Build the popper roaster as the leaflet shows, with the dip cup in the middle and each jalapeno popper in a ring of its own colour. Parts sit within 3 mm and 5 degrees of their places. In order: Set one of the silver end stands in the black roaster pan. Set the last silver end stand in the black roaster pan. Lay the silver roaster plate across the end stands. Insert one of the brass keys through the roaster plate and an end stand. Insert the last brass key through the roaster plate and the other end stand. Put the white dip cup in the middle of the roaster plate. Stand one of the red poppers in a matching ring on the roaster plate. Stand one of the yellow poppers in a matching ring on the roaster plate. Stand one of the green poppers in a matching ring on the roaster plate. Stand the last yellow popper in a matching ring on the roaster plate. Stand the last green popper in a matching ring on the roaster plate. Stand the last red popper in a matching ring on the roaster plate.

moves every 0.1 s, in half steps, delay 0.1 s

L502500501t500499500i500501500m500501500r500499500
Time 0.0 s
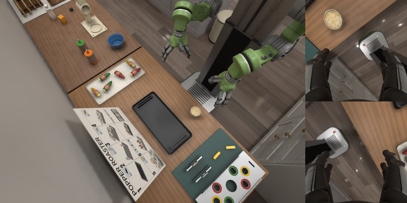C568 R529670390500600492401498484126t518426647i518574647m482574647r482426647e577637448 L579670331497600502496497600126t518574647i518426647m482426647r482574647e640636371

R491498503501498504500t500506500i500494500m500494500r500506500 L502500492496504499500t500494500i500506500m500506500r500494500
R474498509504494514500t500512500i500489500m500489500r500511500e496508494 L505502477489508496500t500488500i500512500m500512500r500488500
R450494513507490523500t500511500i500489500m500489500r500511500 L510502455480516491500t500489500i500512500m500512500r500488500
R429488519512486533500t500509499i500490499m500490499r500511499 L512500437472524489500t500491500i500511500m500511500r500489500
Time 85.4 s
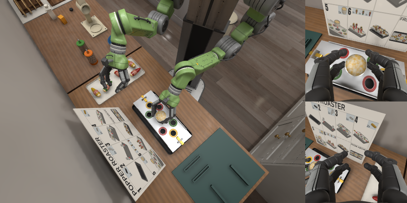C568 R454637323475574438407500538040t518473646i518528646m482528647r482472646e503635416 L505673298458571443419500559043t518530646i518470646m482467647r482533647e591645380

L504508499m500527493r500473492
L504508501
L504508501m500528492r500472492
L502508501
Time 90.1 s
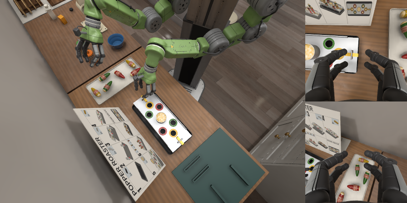C568 R423632355470572437410501544040t518473646i518528646m482528647r482472646e494636423 L481673337472592471435504576042t518529646i518471646m482472646r482529646e569632379

R458500585499504502500e481512521 L444504591518516483500t500494499i500509498m500509498r500491498
R459498581499504502500e483502522 L444512589518516483500t500501500i500500501m500499500r500501500
R467496569e486494519 L446524584518514485500i500497501
R476500555500502500500e489496515 L450536578515512486500
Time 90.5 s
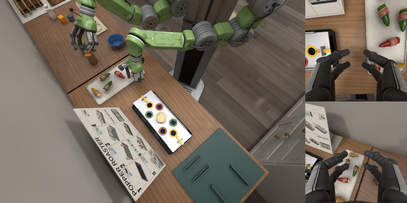C568 R412632374467571438411500546040t518473646i518528646m482528647r482472646e490637429 L468674357484598486445503584032t518525646i518477645m482477645r482523645e553623380

R484498537e491496510 L460542565510510488500t500501501
R491498522500502500500 L470542549507508492500
R498498512 L481534534505504497500
L490520518502502501500
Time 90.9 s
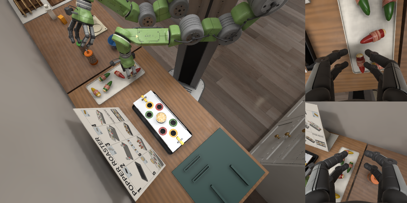C568 R408633383467571438412500548040t518473646i518528647m482528647r482472646e489636431 L458683372494600495452501588040t518528647i518472647m482472646r482528646e540618383

L499508508
L503502503
L502500501502500501500
hold
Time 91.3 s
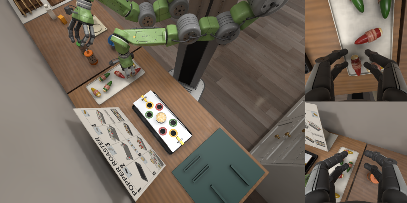C568 R408633383467571438412500548040t518473646i518528646m482528647r482472646e489636431 L457686375494600496453501588040t518528647i518472647m482472646r482528646e538619384

L503498499
hold
hold
R506496500
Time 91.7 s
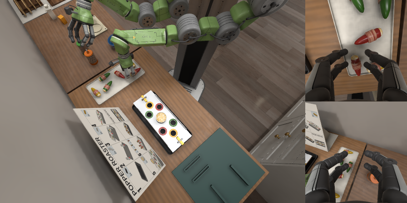C568 R407633383467571438412500548040t518473646i518528647m482528647r482472646e489636431 L457686374494600497453500588040t518528647i518472647m482472646r482528646e537618384

R507496498 L506498500
hold
L504498501
hold
hold
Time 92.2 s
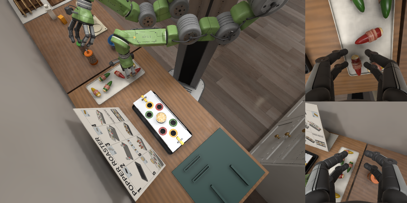C568 R408632383467571438412500548040t518473646i518528647m482528647r482472646e489636431 L457686374494600497453500588040t518528647i518472647m482472646r482528646e538619384

hold
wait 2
L504510499
L507524498
L506532500
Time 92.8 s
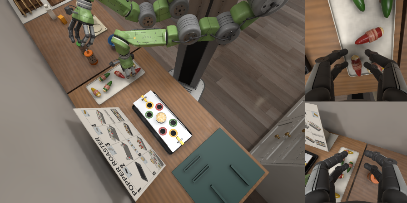C568 R408632383467571438412500548040t518473646i518528646m482528647r482472646e489636431 L457687374494600497453500588040t518528647i518472647m482472646r482528646e538619384

L506534502499500502500t500497500i500503500m500502501r500498501
L504526501t500491500i500509500m500508501r500493501
L504516499t500487500i500512500m500512500r500488500
L502506501t500495500i500508500m500509500r500491500
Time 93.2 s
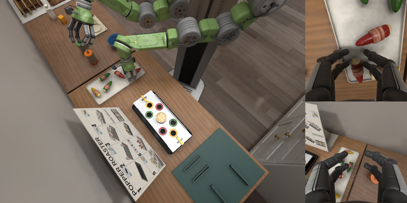C568 R408632383467571438412500548040t518473646i518528647m482528647r482472646e489636431 L458695374494600497453500588029t518522647i518477647m482476647r482525647e538622384

Lt500498498i500504498m500506498r500494498
Lt500497498i500506497m500510496r500490496
Lt500494497i500509496m500512495r500488495
hold
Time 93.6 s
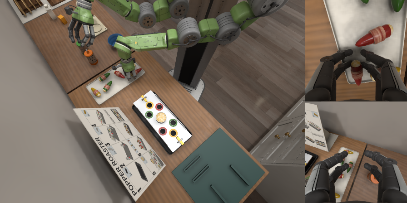C568 R408632383467571438412500548040t518473646i518528646m482528647r482472646e489636431 L458695374494600497453500588017t518517645i518484645m482480647r482521646e538623384

Li500504498
hold
hold
hold
L504480501
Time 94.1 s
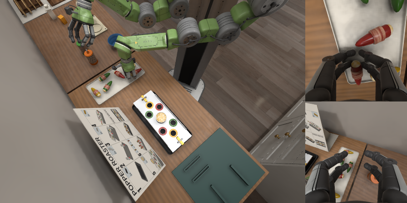C568 R408632383467571438412500548040t518473646i518528647m482528647r482472646e489636431 L458695374494600497453500588005t518513644i518491642m482481646r482520646e538623384

L504458501
L502440501
L504434499
L508428496497500501500
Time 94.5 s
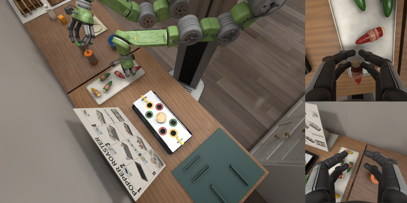C568 R408632383467571438412500548040t518473646i518528647m482528647r482472646e489636431 L458686374493600497453500588005t518512644i518491642m482481646r482520646e539620384

L512426489497500503500
L519416481496498507500
L529410469494498513500
L539416456489496520500
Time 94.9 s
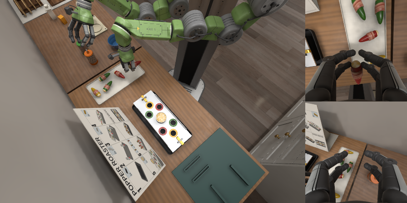C568 R408633383467571438412500548040t518473646i518528646m482528647r482472646e489636431 L459671372490599494453500588005t518512644i518491642m482481646r482520646e543614384

L548430442484494522500
L555454434481494526500
L557478428481492527500
L557494428481492527500
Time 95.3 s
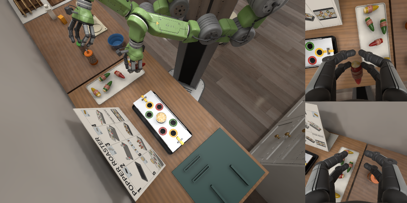C568 R408632383467571438412500548040t518473646i518528647m482528647r482472646e489636431 L470655357470594482449501586005t518512644i518491642m482481646r482520646e559618382

L556498430478494529500
L559500428478494529500
L559502428480492529500
L559502428480492529500
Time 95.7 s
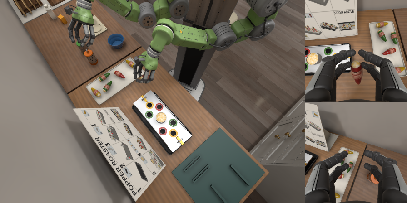C568 R408632383467571438412500548040t518473646i518528646m482528647r482472646e489636431 L480655343454583468445502584005t518512644i518491642m482481646r482520646e578629383

L559502428478492529500
L557502428478492529500
L554504431478494529500
L549514440482494524500
